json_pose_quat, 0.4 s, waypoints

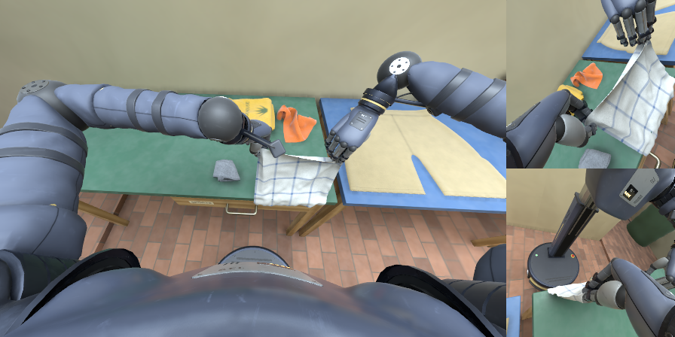R 415 -231 1002, 0 0 -100, -76 65 0, 0, tips 13 45 125, 22 52 126, 3 50 126, -12 47 122, -28 49 109. L 418 3 1002, -1 0 -100, -86 51 0, 0, tips 14 -45 122, 21 -57 125, 4 -55 124, -13 -52 122, -28 -54 109. Base. Head 3 58. Camera 122 3 1395, 53 3 -85, 5 -100 0
{"right": {"position": [0.415, -0.231, 1.002], "rotation": [0.001, 0.417, -0.909, 0.001], "gripper": 0.000, "thumb": [0.013, 0.045, 0.125], "index": [0.022, 0.052, 0.126], "middle": [0.003, 0.050, 0.126], "ring": [-0.012, 0.047, 0.122], "little": [-0.028, 0.049, 0.109]}, "left": {"position": [0.418, 0.003, 1.002], "rotation": [0.002, 0.495, -0.869, -0.001], "gripper": 0.000, "thumb": [0.014, -0.045, 0.122], "index": [0.021, -0.057, 0.125], "middle": [0.004, -0.055, 0.124], "ring": [-0.013, -0.052, 0.122], "little": [-0.028, -0.054, 0.109]}, "base": [0.000, 0.000, 0.000], "head": [0.052, 1.014]}

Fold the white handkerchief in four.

{"right": {"position": [0.413, -0.231, 1.003], "rotation": [0.000, 0.417, -0.909, 0.002], "thumb": [0.017, 0.062, 0.119], "index": [0.021, 0.040, 0.121], "middle": [0.005, 0.043, 0.123], "little": [-0.027, 0.050, 0.109]}, "left": {"position": [0.416, 0.003, 1.003], "thumb": [0.016, -0.051, 0.120], "index": [0.021, -0.051, 0.123], "middle": [0.004, -0.054, 0.124], "ring": [-0.013, -0.053, 0.122]}, "head": [0.049, 1.014]}
